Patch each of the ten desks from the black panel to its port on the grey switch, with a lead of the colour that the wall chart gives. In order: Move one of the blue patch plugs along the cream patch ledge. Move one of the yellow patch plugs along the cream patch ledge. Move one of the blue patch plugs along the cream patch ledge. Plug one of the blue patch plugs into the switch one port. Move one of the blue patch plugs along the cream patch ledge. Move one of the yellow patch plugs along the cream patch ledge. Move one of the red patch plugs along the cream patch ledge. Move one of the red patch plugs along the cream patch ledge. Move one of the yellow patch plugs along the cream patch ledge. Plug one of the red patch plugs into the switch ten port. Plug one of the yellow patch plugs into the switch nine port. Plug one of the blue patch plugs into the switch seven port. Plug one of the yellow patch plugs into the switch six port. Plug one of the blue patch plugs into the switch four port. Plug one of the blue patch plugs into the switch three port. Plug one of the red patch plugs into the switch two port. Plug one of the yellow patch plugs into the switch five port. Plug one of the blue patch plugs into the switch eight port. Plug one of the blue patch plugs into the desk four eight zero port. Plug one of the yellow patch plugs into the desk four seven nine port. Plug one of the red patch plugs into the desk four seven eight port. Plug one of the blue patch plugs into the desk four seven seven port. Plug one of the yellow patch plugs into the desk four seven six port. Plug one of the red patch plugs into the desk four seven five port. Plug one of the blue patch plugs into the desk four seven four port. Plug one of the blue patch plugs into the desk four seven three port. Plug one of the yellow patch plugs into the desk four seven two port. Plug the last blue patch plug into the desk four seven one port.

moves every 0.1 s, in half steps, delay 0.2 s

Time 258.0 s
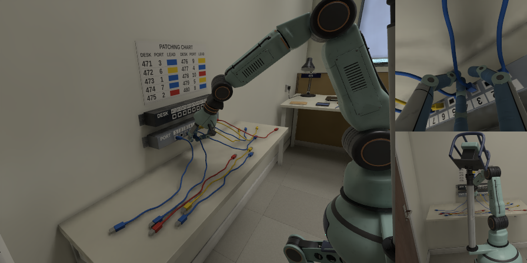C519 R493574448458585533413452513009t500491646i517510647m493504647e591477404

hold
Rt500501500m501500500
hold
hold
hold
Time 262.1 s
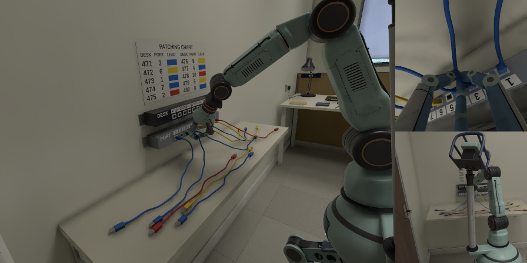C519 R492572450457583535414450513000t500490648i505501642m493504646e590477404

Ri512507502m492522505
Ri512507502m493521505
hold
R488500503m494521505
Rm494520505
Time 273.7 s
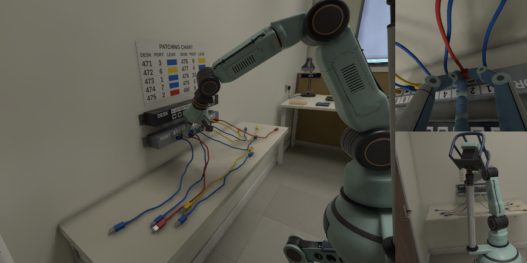C519 R488568445468586541405470490008t500494647i517512645m492506647e586479403

hold
R497502503
R494502505
R492500506
R494500505
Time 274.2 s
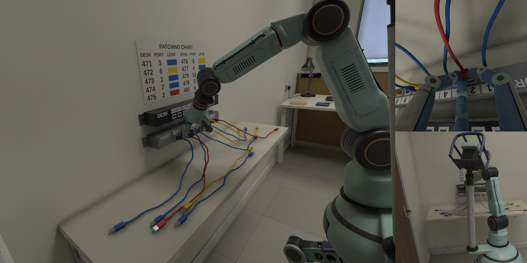C519 R488568445468585541405469490008t500494647i517512645m492507647e586479403

R494502505
R493500503
R491500504501500502500
R491500504
R491500504
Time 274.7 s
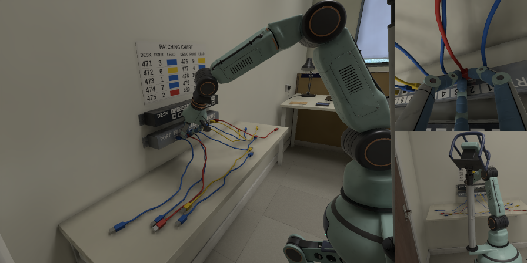C519 R486568446468585541405469490008t500494647i517511645m493506647e584480403

R491502504
R491502504
hold
R496502500t500498499m500497500
R499502498t500497499m501495500
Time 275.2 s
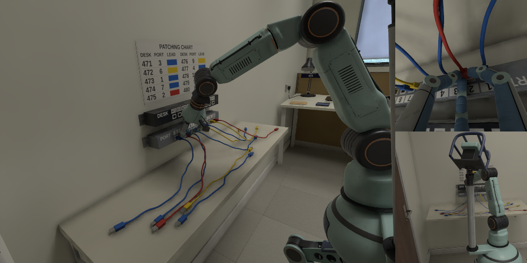C519 R485568447468585541406469490008t500493647i518509645m493506647e583480404

R501502497500500500500m501494500
Rt500503498m502496500
Rt500507497m503499499
Rt500510497m504502498
hold
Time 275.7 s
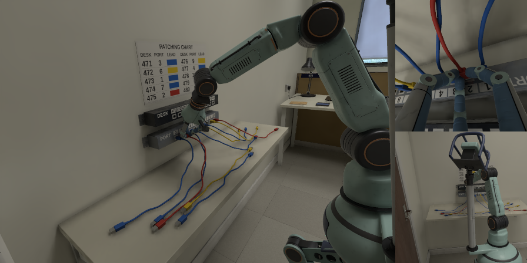C519 R485568447467585541406468490009t500488647i517507644m492501647e584480403

hold
R496500500499500503500
R493498499497500508500
R492498501495500513500
R493500503492500517500
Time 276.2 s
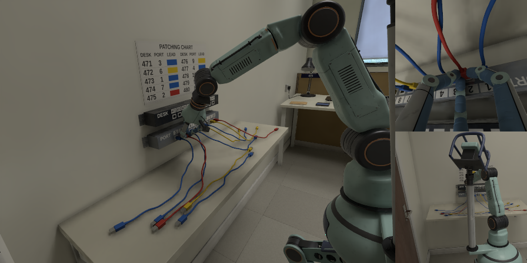C519 R485568447467585541406468490008t500491647i517508645m492503647e584480404

R494502505492500517500
R492502506494500516500
hold
hold
R496502500t500504498m500504501
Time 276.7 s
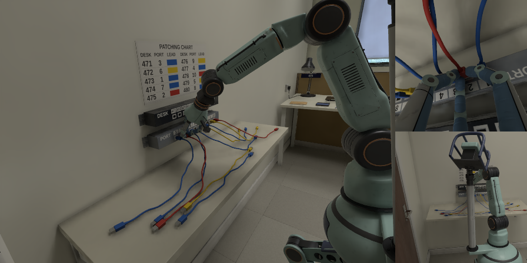C519 R485568447456582536411456492008t500490648i518506645m493502646e587478404

R499500498500500500500t500506497m501506501
Rt500509496m501508501
R497502499500500500500t500511494m502509500
Rt500513494m504509500
R497500499500500500500t500514493m506507499
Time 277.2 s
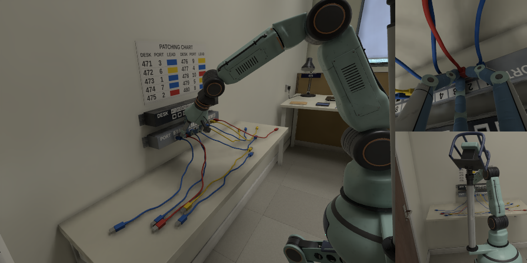C519 R485568447456582536411455492009t500490647i518507645m492504647e588478404

hold
hold
hold
hold
Rt500499500i502501499m503497498
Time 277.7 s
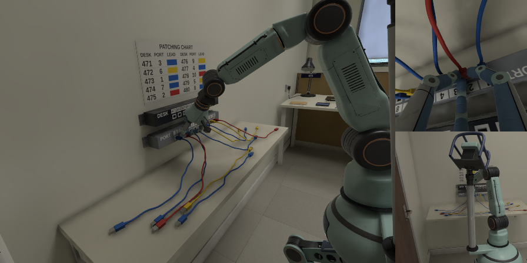C519 R485568447456582536411456492009t500492647i518509645m491506648e588478404

Ri507504500m505495498
Ri509505499m506493496
Ri509507500m507494496
Rt500503499i509507502m505497498
Ri507507504m501501500
